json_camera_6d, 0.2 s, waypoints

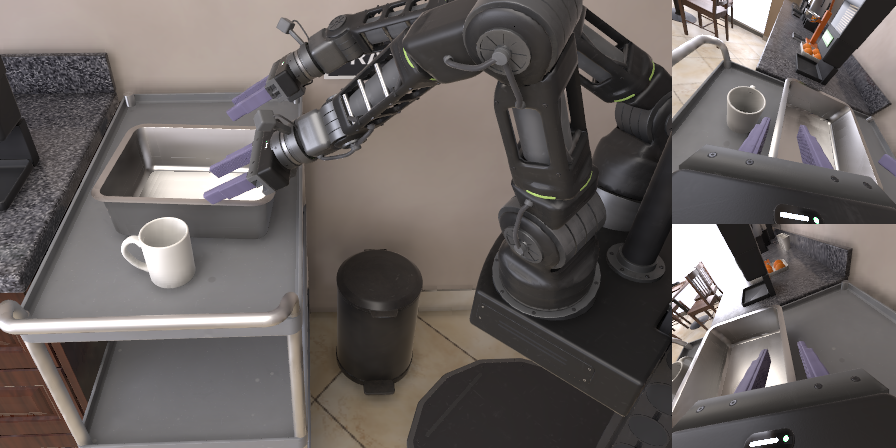R -197 -234 1184, -84 43 33, 4 -56 83, 48. L -200 -69 988, -83 32 47, 4 -79 61, 48. Camera 1573, 0 -77 -64
{"right": {"position": [-0.197, -0.234, 1.184], "rotation": [-0.542, -0.710, -0.449, 0.041, -0.556, 0.830], "gripper": 0.048}, "left": {"position": [-0.200, -0.069, 0.988], "rotation": [-0.563, -0.520, -0.642, 0.039, -0.793, 0.608], "gripper": 0.048}}

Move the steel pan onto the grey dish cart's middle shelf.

{"right": {"position": [-0.201, -0.229, 1.186], "rotation": [-0.543, -0.710, -0.449, 0.041, -0.556, 0.830], "gripper": 0.045}, "left": {"position": [-0.204, -0.065, 0.991], "rotation": [-0.563, -0.520, -0.642, 0.039, -0.793, 0.608], "gripper": 0.045}}
